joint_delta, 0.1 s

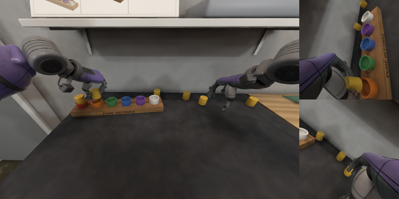R joints 140 73 -89 118 -109 68 -135, 552 -275 96, 8 0 -100, 99 8 8, 65, tips 15 6 124, 24 87 125, 6 86 125, -10 41 66. L joints 138 61 -89 108 68 -63 2, 617 248 102, 32 36 -88, -75 66 0, 31, tips 15 -23 124, 24 -69 125, 6 -70 125, -10 -43 56. Torso joints 237. Base. Head 0 35. Camera 223 0 335, 82 0 -57, 0 -100 0

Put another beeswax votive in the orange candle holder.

R500500500500500500500499t500500500i500499500m500500500r500500500 L495510499516491493516485t501485497i499507499m499506498r500500500 B500500500
